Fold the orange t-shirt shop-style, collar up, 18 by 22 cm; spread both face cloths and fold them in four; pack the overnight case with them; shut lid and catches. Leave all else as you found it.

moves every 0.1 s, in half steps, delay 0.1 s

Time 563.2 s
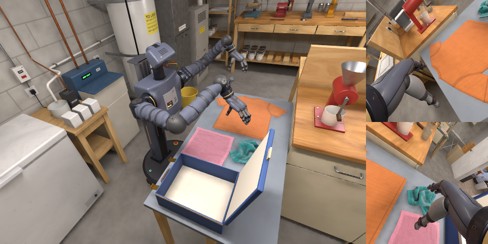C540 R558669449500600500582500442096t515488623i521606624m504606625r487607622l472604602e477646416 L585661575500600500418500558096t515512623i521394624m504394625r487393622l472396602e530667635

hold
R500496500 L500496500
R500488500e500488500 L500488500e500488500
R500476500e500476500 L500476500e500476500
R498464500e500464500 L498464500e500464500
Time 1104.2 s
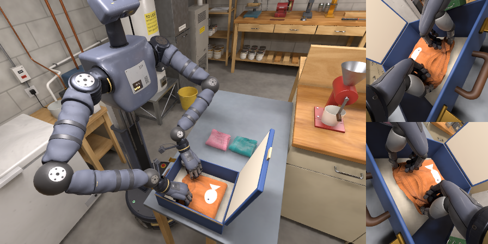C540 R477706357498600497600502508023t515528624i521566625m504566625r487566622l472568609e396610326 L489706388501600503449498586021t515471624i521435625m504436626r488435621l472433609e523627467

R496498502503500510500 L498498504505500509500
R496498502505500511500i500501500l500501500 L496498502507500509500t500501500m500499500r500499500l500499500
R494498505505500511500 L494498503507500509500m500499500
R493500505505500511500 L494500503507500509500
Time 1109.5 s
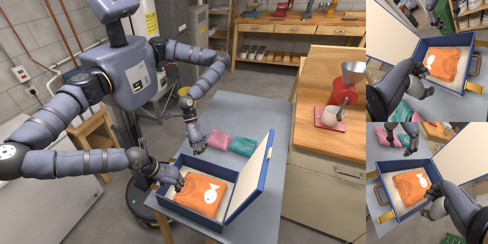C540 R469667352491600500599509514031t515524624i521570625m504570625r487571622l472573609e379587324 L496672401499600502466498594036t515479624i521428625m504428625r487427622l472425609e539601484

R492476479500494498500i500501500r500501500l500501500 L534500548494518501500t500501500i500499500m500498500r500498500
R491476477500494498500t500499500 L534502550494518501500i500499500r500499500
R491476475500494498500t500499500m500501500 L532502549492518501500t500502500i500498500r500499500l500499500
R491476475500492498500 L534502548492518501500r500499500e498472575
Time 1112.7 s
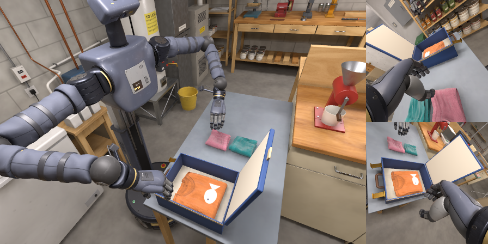C540 R461646331497600500594503534039t515520624i521574625m504574625r487574622l472576609e363585330 L526673444493598482522519596048t515484624i521422625m504422625r487421622l473419609e525599546

R491476475500494498500 L534502546492520501500r500499500l500499500
R489478477500494498500t500499500m500501500r500501500l500501500 L534502546492520499500i500499500m500499500r500499500l500499500
R489478477502492498500 L534502548494518499500t500501500m500499500r500498500l500499500
R491478477502492498500 L534502548494518501500r500499500
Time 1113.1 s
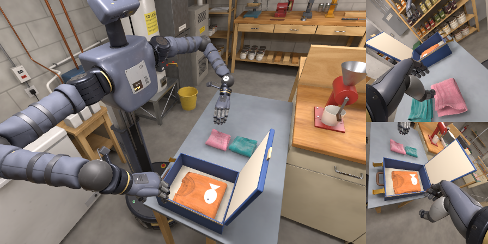C540 R459640325499600500592501539040t515519624i521575625m504575625r487575622l472577609e362585331 L534674455489597477538525589050t515486624i521421625m504421625r487420622l473418609e521600552

R494484483 L522502534494514501500
R499492492 L510502513
L502500502
hold
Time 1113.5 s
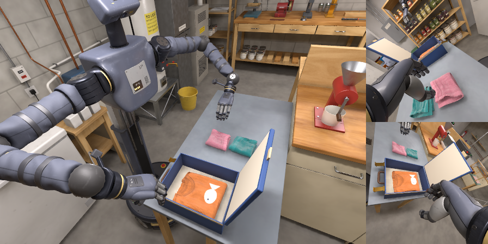C540 R458638322500600500591500542041t515519624i521575625m504575625r487575622l473577609e362585331 L538674461487596475544528585051t515486624i521420625m504420625r487419622l473418609e521600552

hold
hold
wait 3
R498502500 L500504500
R498512500e500510500 L500512500e502510500
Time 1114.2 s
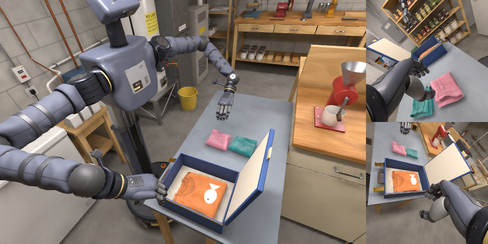C540 R458638322500600500591500542041t515519624i521575625m504575625r487575622l473577609e362585330 L538674461487596475544528585051t515486624i521420625m504420625r487419622l473418609e521600552

R500528500e500526500 L498528500e500526500
R502542500e502538500 L500542500e500540500
R500552500e502542500 L500552500e502546498
R500548500e500544500 L500550500e502546498
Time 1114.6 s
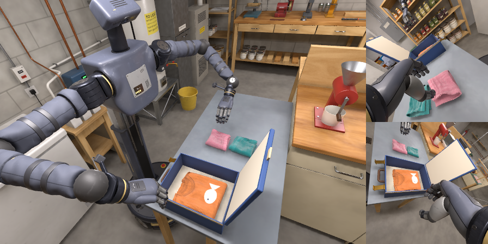C540 R458645322500600500591500542041t515519624i521575625m504575625r487575622l473577609e362589330 L537681461487596475544528585051t515486624i521420625m504420625r487419622l473418609e521605552

R500546500e500544500 L500548500e500546500
R498544500e500544500 L500542500e500544500
R500540500e500544500 L500538500e500542500
R500528500e500542500 L500528502e498538504
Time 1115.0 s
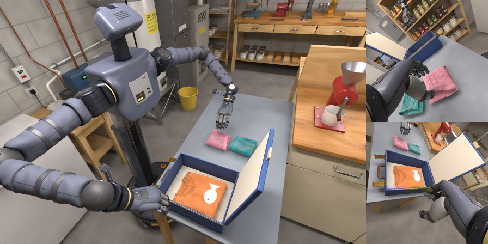C540 R458655322500600500591500542041t515519624i521575625m504575625r487575622l473577609e362599330 L537691461487596475544528585051t515486624i521420625m504420625r487419622l473418609e521615552

R500514500e500524498 L500514500
hold
hold
hold
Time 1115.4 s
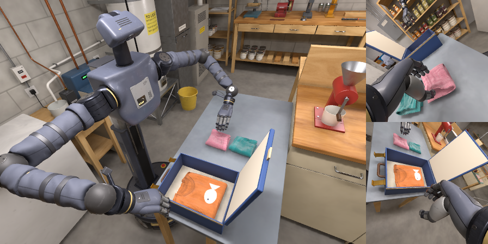C540 R458657322500600500591500542041t515519624i521575625m504575625r487575622l473577609e362604331 L538694461487596475544528585051t515486624i521420625m504420625r487419622l473418609e521620552

hold
L502514504
L503528506498500502500t500499500m500501500r500501500l500501500
L503532508496500502500
